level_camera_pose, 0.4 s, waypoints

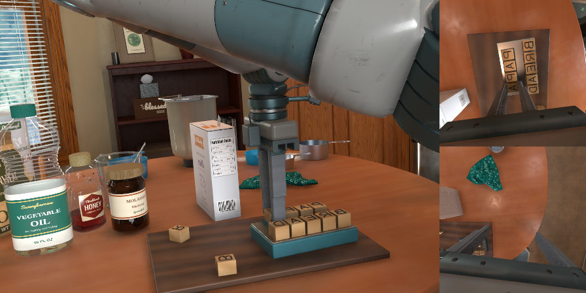R 318 78 1007, 0 100 0, 100 0 8, 128. L 75 277 788, -1 100 0, 30 0 -95, 28. Camera 345, -2 19 98, 100 8 0
R580519502500600500600500508128 L519569447499600500530500405028

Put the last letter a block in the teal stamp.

L519570447499600500530500405018
